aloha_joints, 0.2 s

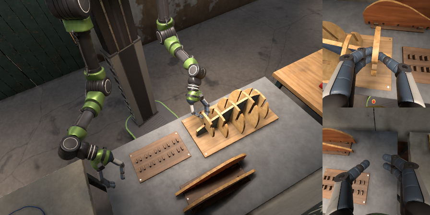R joints 47 10 94 58 -99 43, 545 -491 254, 70 -6 -71, -9 -100 0, 29, tips 0 -24 146, 12 22 147, -12 22 147. L joints -14 -6 98 46 -56 59, 557 40 171, 72 -12 -69, -22 -97 -6, 6, tips 0 10 145, 12 -13 147, -12 -13 146. Torso joints 831. Base. Camera 857 -405 1044, -47 30 -83, 66 75 -11
[-0.250, -0.105, 1.706, 0.796, -0.984, 1.024, 0.05, 0.000, 0.010, 0.145, 0.012, -0.013, 0.147, -0.012, -0.013, 0.146, 0.827, 0.170, 1.636, 1.016, -1.726, 0.749, 0.23, 0.000, -0.024, 0.146, 0.012, 0.022, 0.147, -0.012, 0.022, 0.147, 0.831, 0.000, 0.000, 0.000]

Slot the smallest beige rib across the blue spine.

[-0.249, -0.100, 1.638, 0.830, -0.941, 0.967, 0.00, 0.000, -0.010, 0.134, 0.012, 0.006, 0.138, -0.012, 0.006, 0.138, 0.827, 0.170, 1.636, 1.016, -1.726, 0.749, 0.23, 0.000, -0.024, 0.146, 0.012, 0.023, 0.147, -0.012, 0.023, 0.147, 0.831, 0.000, 0.000, 0.000]
